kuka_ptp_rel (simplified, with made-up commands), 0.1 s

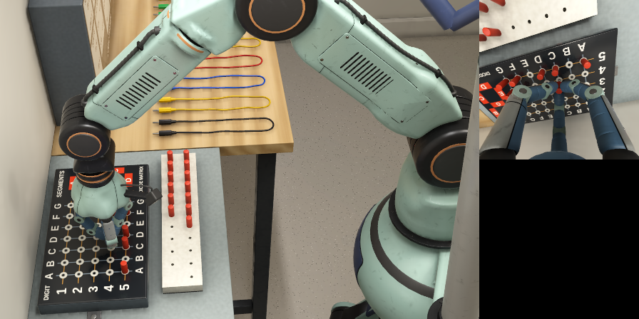R joints -19 34 95 -3 44 -45, 488 177 68, -1 0 -100, 40 92 0, 4, tips 0 -10 145, 9 5 145, -8 5 145. Torso joints 288. Base. Camera 57 838 1036, 20 -67 -72, -96 -29 1

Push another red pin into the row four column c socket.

PTP_REL {A1 0.07, A2 0.40, A3 0.18, A4 -0.02, A5 -0.58, A6 -0.04}
GRIP(19.5)
